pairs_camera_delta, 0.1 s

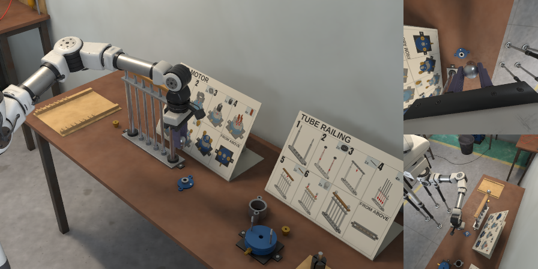R -67 19 1511, 1 82 58, -45 52 -72, 31. Base. Camera 1117, 0 -81 -58

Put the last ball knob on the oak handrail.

position x=-6 y=-38 z=+2 rotation rx=+0.0 ry=-8.0 rz=-5.1 grip=-13
